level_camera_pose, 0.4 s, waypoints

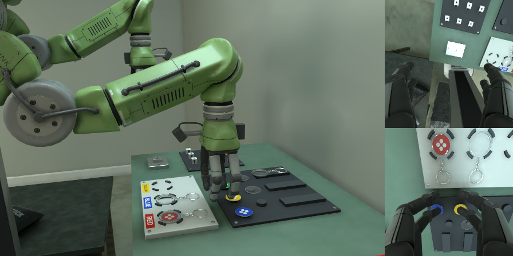R 46 274 559, -1 100 0, -21 0 98, 32, tips 19 -24 146, 18 24 146, -18 24 146, -18 -24 146. L -146 127 869, 0 100 0, 37 0 -93, 126, tips 18 74 147, 18 -74 147, -18 -74 147, -18 74 147. Base. Camera 319, -1 25 97, 100 3 0
R511568390499600500479500598032t500500500i500500500m500500500r500500500 L464532467500600500537500407126t500500500i500500500m500500500r500500500 B500500500

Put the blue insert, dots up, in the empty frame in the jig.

R524570384500600500479500598035t500499500i500501500m500501500r500499500
